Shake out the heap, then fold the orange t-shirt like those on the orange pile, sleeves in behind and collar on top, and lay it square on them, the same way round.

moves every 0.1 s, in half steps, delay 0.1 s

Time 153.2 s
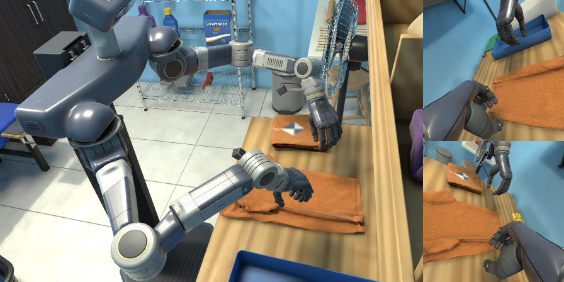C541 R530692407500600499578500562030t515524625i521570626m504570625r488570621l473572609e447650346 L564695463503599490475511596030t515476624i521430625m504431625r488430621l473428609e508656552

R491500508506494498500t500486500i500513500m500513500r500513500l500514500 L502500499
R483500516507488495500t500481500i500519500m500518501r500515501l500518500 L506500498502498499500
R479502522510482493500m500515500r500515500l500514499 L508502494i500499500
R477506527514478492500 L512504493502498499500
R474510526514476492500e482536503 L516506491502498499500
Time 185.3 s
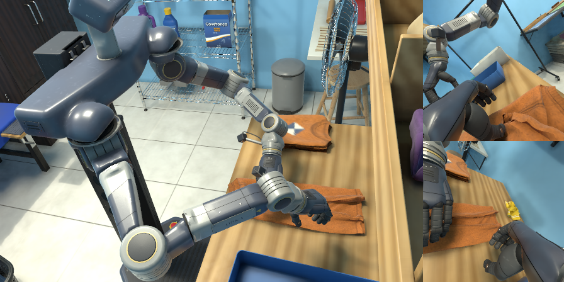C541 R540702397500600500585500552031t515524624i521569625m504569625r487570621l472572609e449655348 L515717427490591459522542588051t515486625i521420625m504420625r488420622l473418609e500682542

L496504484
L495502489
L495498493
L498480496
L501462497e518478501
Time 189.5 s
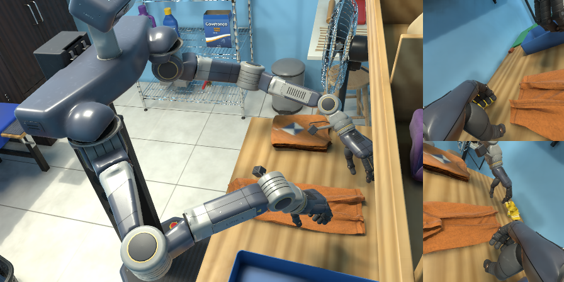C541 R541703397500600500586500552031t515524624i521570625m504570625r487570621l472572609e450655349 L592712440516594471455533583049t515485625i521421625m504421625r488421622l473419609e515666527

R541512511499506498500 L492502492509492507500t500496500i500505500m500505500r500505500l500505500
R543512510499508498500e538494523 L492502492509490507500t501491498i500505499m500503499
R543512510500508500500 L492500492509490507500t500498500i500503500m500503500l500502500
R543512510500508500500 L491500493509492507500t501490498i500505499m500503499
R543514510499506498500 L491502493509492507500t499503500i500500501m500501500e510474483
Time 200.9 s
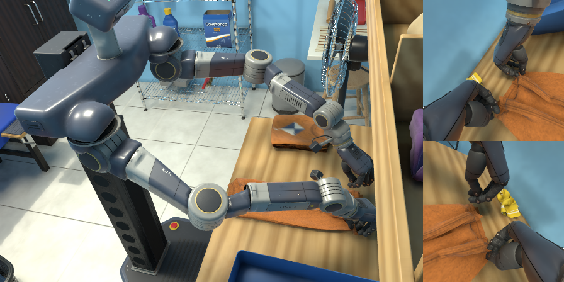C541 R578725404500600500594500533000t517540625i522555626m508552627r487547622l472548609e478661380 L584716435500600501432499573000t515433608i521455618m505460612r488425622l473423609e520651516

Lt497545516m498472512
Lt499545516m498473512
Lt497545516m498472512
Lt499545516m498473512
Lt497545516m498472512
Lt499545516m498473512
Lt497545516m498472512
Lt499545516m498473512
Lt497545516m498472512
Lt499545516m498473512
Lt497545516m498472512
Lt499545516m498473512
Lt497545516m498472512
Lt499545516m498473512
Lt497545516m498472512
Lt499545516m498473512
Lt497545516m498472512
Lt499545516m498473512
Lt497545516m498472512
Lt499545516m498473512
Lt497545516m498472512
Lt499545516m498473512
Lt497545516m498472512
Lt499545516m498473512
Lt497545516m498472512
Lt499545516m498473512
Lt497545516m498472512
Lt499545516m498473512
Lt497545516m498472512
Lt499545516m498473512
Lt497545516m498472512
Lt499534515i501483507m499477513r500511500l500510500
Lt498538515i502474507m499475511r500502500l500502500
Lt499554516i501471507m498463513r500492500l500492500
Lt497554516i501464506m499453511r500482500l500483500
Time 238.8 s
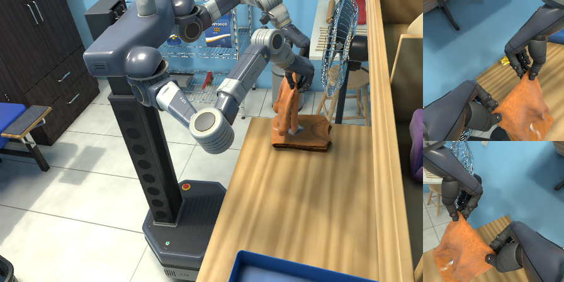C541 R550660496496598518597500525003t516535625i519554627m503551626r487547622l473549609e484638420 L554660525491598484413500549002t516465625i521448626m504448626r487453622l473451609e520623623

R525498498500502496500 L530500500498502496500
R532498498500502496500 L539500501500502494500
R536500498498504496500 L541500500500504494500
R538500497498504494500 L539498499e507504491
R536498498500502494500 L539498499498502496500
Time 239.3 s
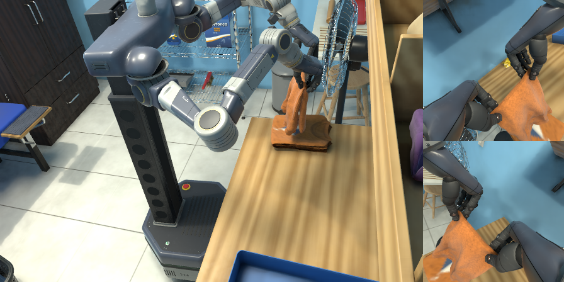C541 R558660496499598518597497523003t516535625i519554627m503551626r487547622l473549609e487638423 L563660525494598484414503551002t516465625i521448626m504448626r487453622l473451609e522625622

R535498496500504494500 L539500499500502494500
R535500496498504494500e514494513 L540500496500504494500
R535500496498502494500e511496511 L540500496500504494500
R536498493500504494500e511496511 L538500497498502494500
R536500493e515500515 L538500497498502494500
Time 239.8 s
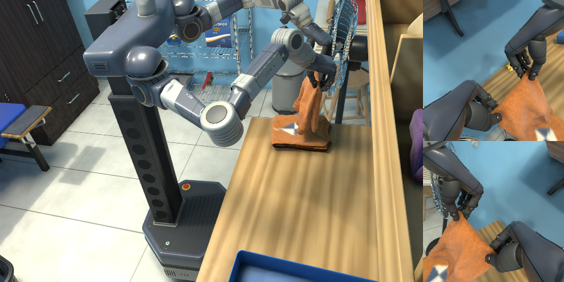C541 R568660495503599517598493520003t516535625i519554627m503551626r487547622l473549609e491637426 L573660524497599483415506553002t516465625i521448626m504448626r487453622l473451609e524627618

R536500493498502494500 L540500496500502494500
R536500493500502494500 L539502494500502494500
R536502493500502494500 L537504495500500494500
R535506492497500493500 L537506495500500494500
R535508492497500493500 L539508494500500494500e509508481
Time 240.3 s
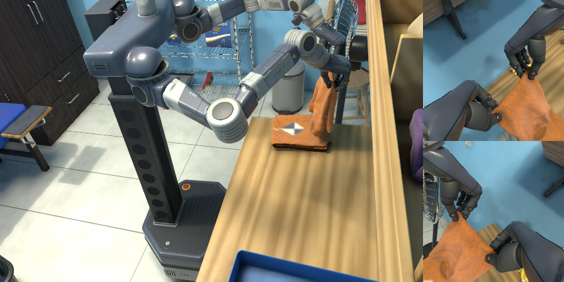C541 R580661494509598516598488518003t516535625i519554627m503551626r487547622l473549609e494638430 L586661522502598482417511554002t516465625i521448626m504448626r487453622l473451609e526630614

R537510491500500494500 L539510494499500492500e509508481
R537512491500500494500 L536510493499500492500e510512478
R537512491500502494500 L536512493498500494500e511514476
R533510490500502494500 L533512495498500494500
R527508493498500494500 L529510496500500494500
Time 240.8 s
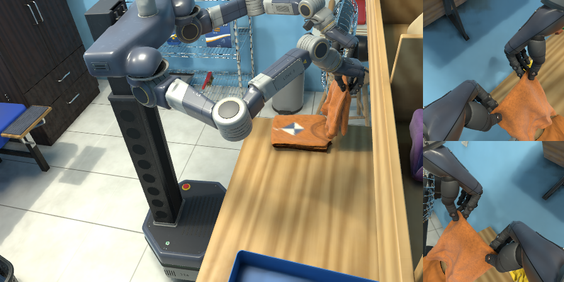C541 R591664491514598515597484518003t516535625i519554627m503551626r487547622l473549609e497640434 L597664520507598481418516554002t516465625i521448626m504448626r487453622l473451609e529632609

R519506494 L520508496
R513504495498500496500 L512506497
R505502496 L506502500499498498500
hold
hold
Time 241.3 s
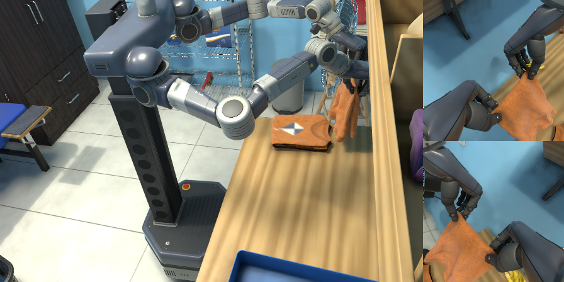C541 R597666490517598514596481519003t516535625i519554627m503552626r487547622l473549609e499641436 L602666519509598481418518554002t516465625i521447626m504448626r487453622l473451609e530634606

hold
hold
hold
hold
hold
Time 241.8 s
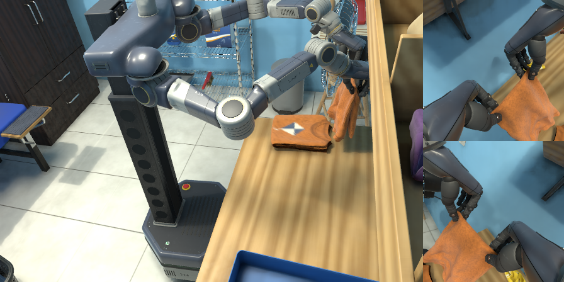C541 R597666490517598514596481519003t516535625i519554627m503552626r487547622l473549609e499642436 L602666519509598480418519554002t516465625i521447626m504448626r487453622l473451609e530634606

hold
hold
hold
hold
hold
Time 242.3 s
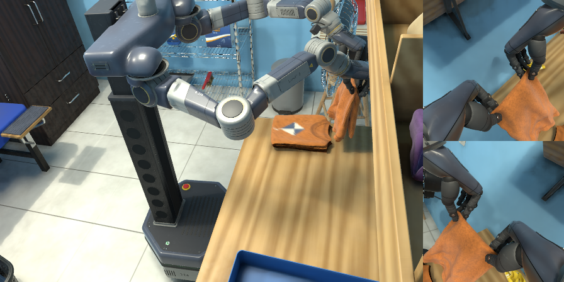C541 R597666490517598514596481519003t516535625i519554627m503552626r487547622l473549609e499642436 L602666519510598480418519554002t516465625i521447626m504448626r487453622l473451609e530634606

hold
hold
hold
R492506501 L493506503499500498500
R486514502501502497500e494506492 L487514505
R479522502 L480522509500500496500
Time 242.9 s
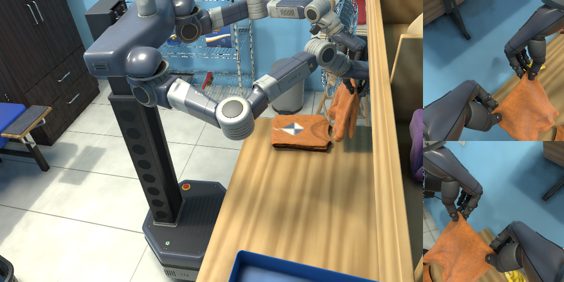C541 R596667490517598514596481519003t516535625i519554627m503552626r487547622l473549609e499642435 L602667519510598480418519554002t516465625i521448626m504448626r487453622l473451609e530634607

R474524505499500498500 L476526510
R469524504498500496500 L472526510498500496500
R467524505 L470524511498500496500
R465522504501500497500 L465522510500500496500e490508522
R463518505500500496500e489514489 L465520508e488504523
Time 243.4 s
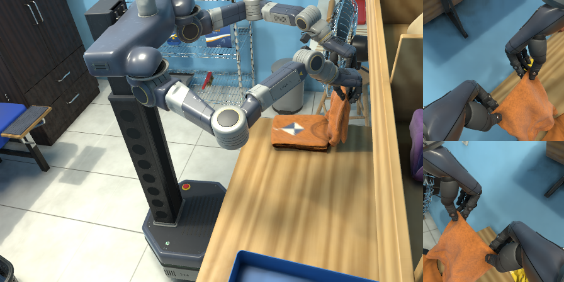C541 R590673492519597514596478518003t516535625i519554627m503552626r487547622l473549609e494646431 L596673521513597480419522554002t516465625i521447626m504448626r487453622l473451609e527638613

R463518505e482510484 L465518508499500498500e490508522
R463518505498500496500 L463518509498500496500
R463518505 L462518507500500496500
R463518505499500498500 L465518508
R463518505498500496500 L465520508499500498500
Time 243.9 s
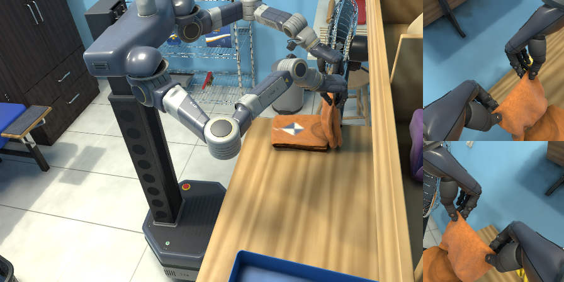C541 R580678494523596514595475519003t516535625i519554627m503552626r487547622l473549609e489650426 L586678523517596479419525553002t516465625i521447626m504448626r487453622l473451609e524640620

R463516505 L463518509498500496500
R461518506499500498500 L462518507500502496500e486514519
R463518505498502496500 L465518508e489508515
R465516504e483518490 L468516507499500498500
R471512504499500498500e485510491 L472512505
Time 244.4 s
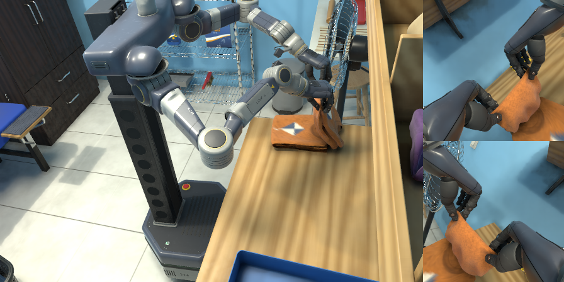C541 R571683496526596513594472518003t516535625i519554627m503552626r487547622l473549609e484656423 L577683525519596479421528554002t516465625i521447626m504448626r487453622l473451609e520644625

R477508503 L476510506501500497500
R483506501 L483508505501500497500
R489504500
hold
hold
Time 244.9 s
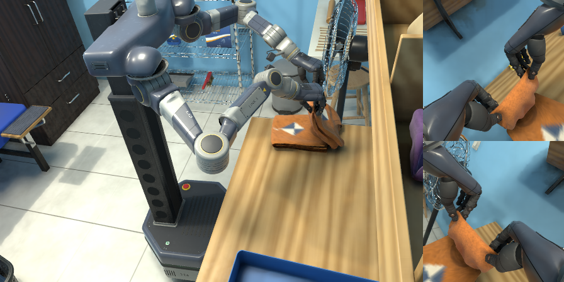C541 R566686497527596512594471519003t516535625i519554627m503552626r487547622l473549609e482658422 L572686526521595478421529554002t516465625i521447626m504448626r487453622l473451609e518647627

hold
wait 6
R491500499501500497500 L491502504
R483504501500500496500 L481506506499500498500
R473510503498500496500 L474510505498500496500
R468512502498500496500 L468512507498500496500
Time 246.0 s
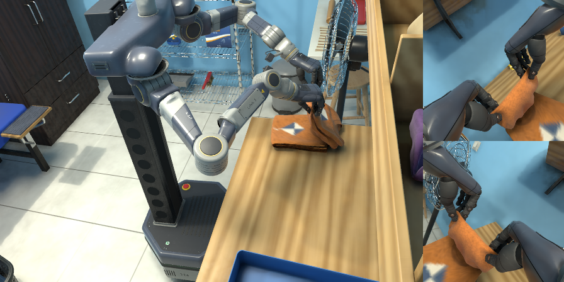C541 R565686497528595513594470519003t516535625i519554627m503552626r487547622l473549609e480659422 L570687526521595478421530554002t516465625i521447626m504448626r487453622l473451609e517648628

R467514503498500496500 L466514508500500496500
R467516503498500496500e481518495 L468516507500500496500
R468516502500500496500e479520496 L468518507498500496500
R468516502500500494500e480520500 L468518507498498496500
R469518504 L468518507
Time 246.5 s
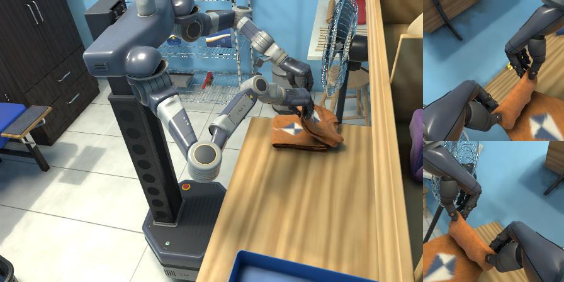C541 R557691498531594512592467519003t516535625i519555627m503552626r487547622l473549609e475665420 L562691528525594477422533553002t516465625i521447626m504448626r487453622l473451609e513655631

R469518504498500496500 L470518506500500496500
R468520502498500496500 L470520506
R468520502498502494500 L470522506500500496500e480524509
R471522504 L471522508500500494500
R471522504498500496500 L471522508
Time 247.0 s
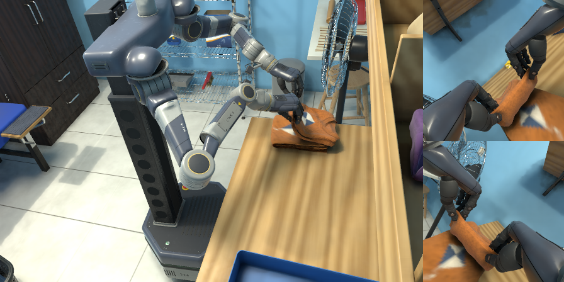C541 R549696500536593511591463519003t516536625i519555627m503552626r487547622l473549609e469672421 L555696529528593477423536553002t516465625i521447626m504448626r487453622l473451609e507663633

R471524504498500494500 L473524507498500496500
R473524503500500494500 L474524505500500496500
R473524503500500496500 L474524505500500496500
R475524502498500496500 L474524506500500494500
R477526503498500494500e473518503 L476526506500500494500
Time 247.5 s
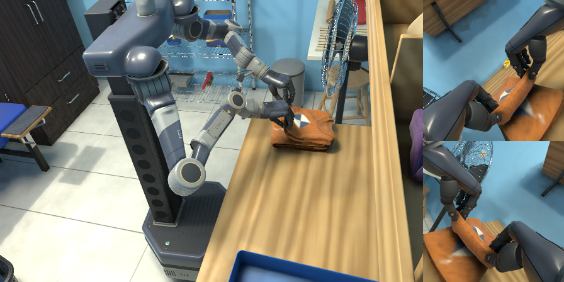C541 R542703501540591510589459520003t516536625i519555627m503552626r487547622l473549609e460680422 L548703530532592476425540552002t516465625i521447626m504448626r487453622l473451609e499672635

R477526503500500494500 L478528505498500494500
R479526502500500496500 L480526504498500496500
R483522501498500496500 L483522505500500496500
R487516501498500496500 L488516503
R492510501 L492512501499500498500
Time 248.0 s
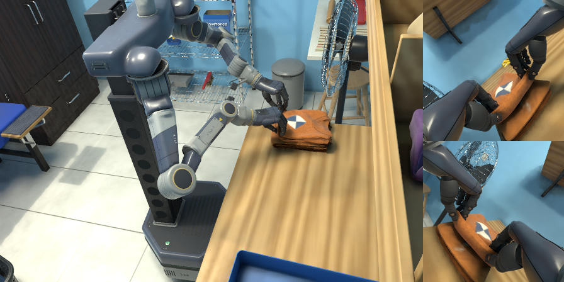C541 R537709502543590510587456520003t516536625i519555627m503552626r487547622l473549609e452685424 L543709531536590475426544552002t516465625i521447626m504448626r487453622l473451609e490680636

R495506498
L496502502
hold
hold
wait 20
R497502499499502498500 L498502501501500497500
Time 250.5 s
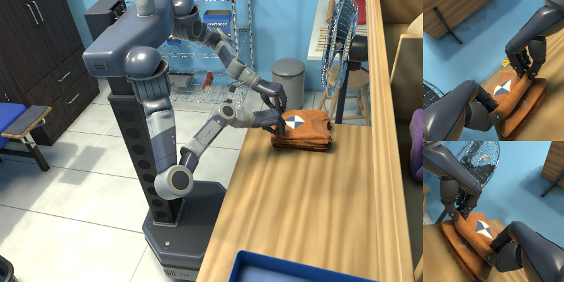C541 R536711502544589509587455521003t516536625i519555627m503552626r487547622l473549609e450686424 L541711532537589475427545551002t516465625i521447626m504448626r487453622l473451609e487681636

R495506498498502496500 L496506502500500496500
R493510499498500496500 L493510503500502496500
R491512499498500496500 L492512501500502496500
R491512499498502496500 L492512501500500496500
R492510497498502496500 L492510501500500496500
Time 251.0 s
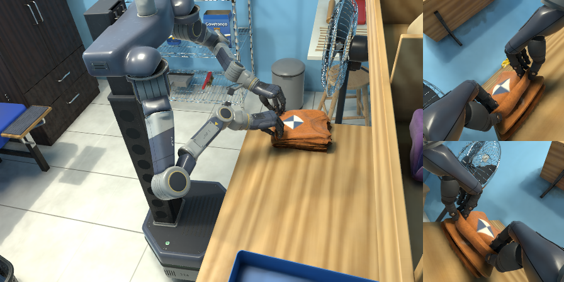C541 R535713503547588508586453521003t516536625i519555627m503552626r487547622l473549609e448688425 L541713532540588474429547552002t516465625i521447626m504448626r487453622l473451609e484683636

R493508499498500496500 L494508502
R495506498 L496508502499500498500
Rt501524491
hold
R499504498
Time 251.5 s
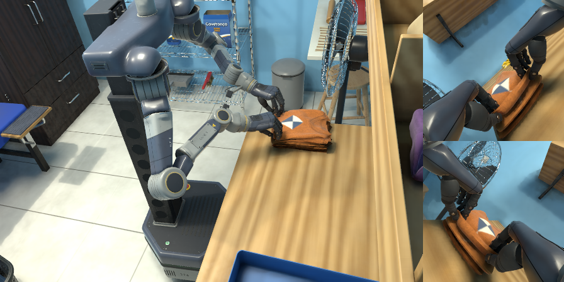C541 R534715503549587508584451521003t516536625i519555627m503552627r487547622l473549609e445689426 L540714532542587474430550552002t517465625i521447626m504448626r487453622l473451609e481685636

hold
Rr500500499
R497502497t501517493i501488495m501497497r500505500l498505501 Lt500482494i499509497m500502498r500496501l498496501
Rt499500497i502504499m501510499r499513501l498512501 L496504502501500502500t499499498i500494500m500490500r499484501l498487501
R497500497501500502500t499486499i502516499m501517500r498525501l499524501 Lt499513499i500481499m500483499r500475500l498476501
Rt498482500i501517500m500520500r500520500l501523499 L496502502501500502500t498516499i500481500m501479500r500481499l500480500
R496498500501500502500t498481500i500517498m500516499r502512499l502515499 L496500502501500502500t498518499i500481497m501484499r501491499l502486499
Rt499485500i500508499m500508499r502507499l501507499 L496498500501500502500t499513500i500490498m500492500r500494499l502493498
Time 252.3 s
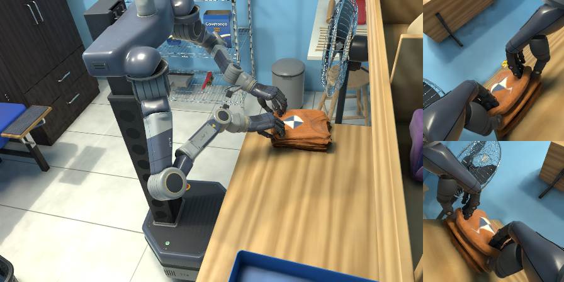C541 R534715502548587508585451521024t516528624i521568626m504567626r486568623l471570611e445688425 L539715532542587474430549552023t516472624i521434627m504433625r487431622l470430611e481684636

R494498502501500502500t500496500i500502499m500502499 L495496498501500502500t500504500i500497499m500498500
Rt500501500 L496498500t500499500i500501500r500496500
R496496500t500504500m500499500 L496498500501500502500m500501500l500499500
R496496500501500502500t500503500 L496498500t500498500
L496498502501500502500
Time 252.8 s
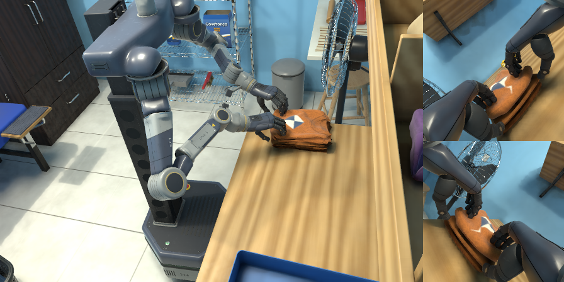C541 R533715502547588508585452521042t515518624i521575625m504575625r488575622l472577610e445688425 L539715532540588475429547552042t515482624i521425625m504425625r487425622l472423609e482684636

R496498502 L496498502
hold
hold
R496488500502500504500 L494488502499500503500e514486507
R493476499502500506500 L493476505500500504500e522476510
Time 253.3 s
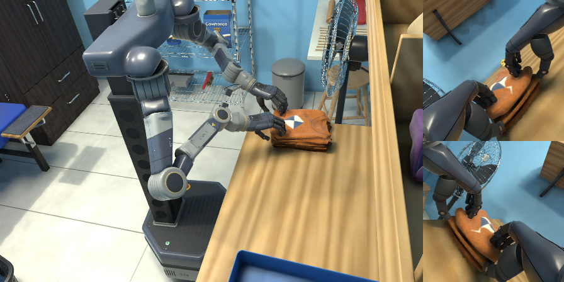C541 R532714502546588508586453520040t515519624i521575625m504574625r488575622l472577610e445688425 L538714532539589475428546552040t515481624i521425625m504426625r487425622l472423609e483683636

R491466499501500508500 L492466508501500508500e524470511
R490458498502500510500 L491458510502500510500
R489456494500500511500 L492454512502502510500
R490456491501500513500 L495456513503502512500
R491456489500498515500e537462480 L495456515504500514500
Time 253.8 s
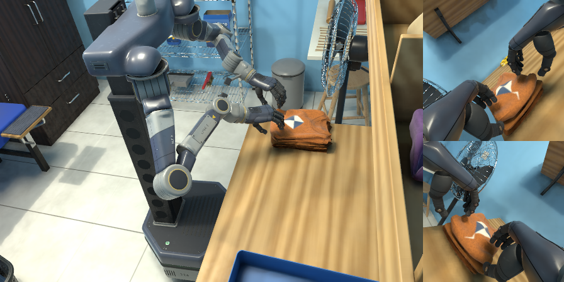C541 R530706502540591510589459519040t515519624i521575625m504574625r488575622l472577610e451683422 L536706534533591476425541552040t515481624i521425625m504426625r487425622l472423609e490674639

R491456484500498515500e535456479 L496456517506500515500
R490456482500500515500e529456481 L499456518506500515500
R490456482500500515500e525456483 L497456519506500515500
R490458481500500515500e521454483 L498458520506502515500
R491458480500498515500 L499460522506502515500
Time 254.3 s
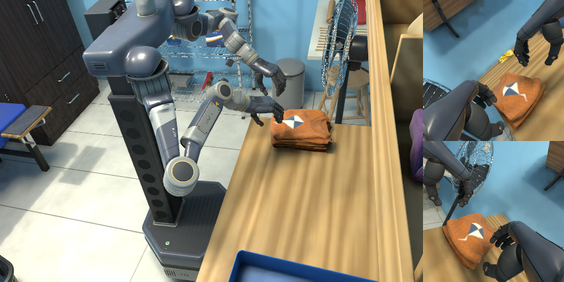C541 R527693497525596510594474520040t515519624i521575625m504574625r488575622l472577610e459672416 L536693540519596481420526555040t515481624i521425625m504426625r487425622l472423609e498657643

R491458478499498518500 L501460523506500515500
R493460477499498518500 L501460523507502517500
R492462475499498518500 L502462525507502517500
R492462475499498518500e506478493 L502462525507502517500e491446508
R494466476500498515500e502464490 L501466523506504515500e492454506
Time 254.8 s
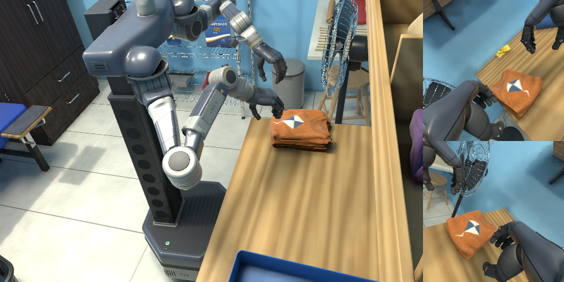C541 R525682491509599510597489522040t515519624i521575625m504574625r488575622l472577610e462659412 L536682547504599487419511557040t515481624i521425625m504426625r487425622l472423609e498640646

R495472478500498515500 L502472521505502513500
R495478483500498511500 L501478517504500509500
R496486491500498506500 L501484513503502507500
R498492494
hold
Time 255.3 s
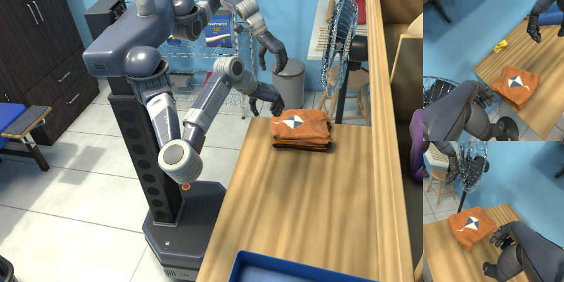C541 R523675486497599510597501524040t515519624i521575625m504574625r488575622l472577610e463653410 L536675552493599492419499559040t515481624i521425625m504426625r487425622l472423609e496632647

hold
hold
hold
hold
L498498501
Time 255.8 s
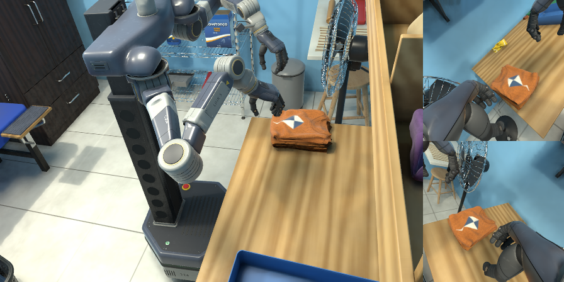C541 R523675486497599510597501524040t515519624i521575625m504574625r488575622l472577610e463652410 L536675552493599492420499559040t515481624i521425625m504426625r487425622l472423609e496632647

hold
hold
hold
hold
hold
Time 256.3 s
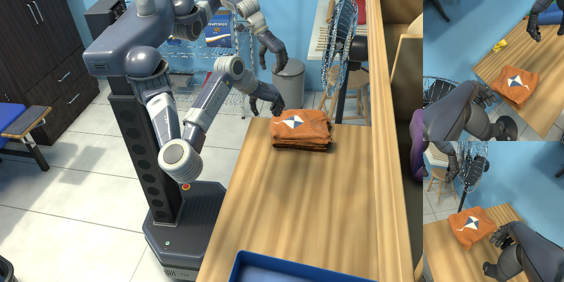C541 R523675486497599510597501524040t515519624i521575625m504574625r488575622l472577610e463652410 L536675552493599492420499559040t515481624i521425625m504426625r487425622l472423609e496632647

done
